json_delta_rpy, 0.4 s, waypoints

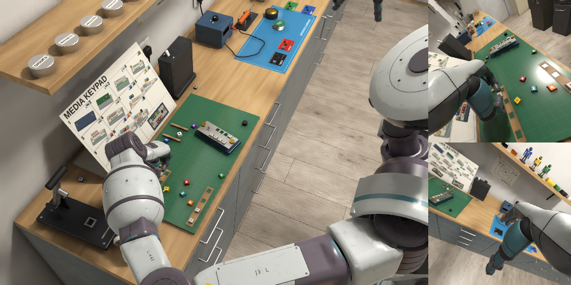R 326 -561 405, 0 0 -100, 100 -9 0, 119, tips 21 -14 152, 30 130 154, 6 130 155. L 735 106 59, 1 5 -100, 0 100 5, 1, tips 24 -41 133, 27 -71 135, 9 -54 85. Camera 262 696 1097, 27 -58 -77, -90 -43 1

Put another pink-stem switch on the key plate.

{"right": {"position": {"x": 0.1, "y": -0.7, "z": -0.1}, "thumb": {"thumb_x": -0.1, "thumb_y": 0.1, "thumb_z": 0.0}, "index": {"index_x": 0.0, "index_y": -0.1, "index_z": 0.0}}, "left": {"position": {"x": -33.1, "y": -77.5, "z": 15.7}, "rotation": {"roll": 0.0, "pitch": 0.4, "yaw": -3.7}, "grip": 0.00, "thumb": {"thumb_x": 0.8, "thumb_y": -3.9, "thumb_z": -1.4}, "index": {"index_x": 0.6, "index_y": 3.2, "index_z": -1.8}, "middle": {"middle_x": 0.0, "middle_y": -0.7, "middle_z": -2.9}}}
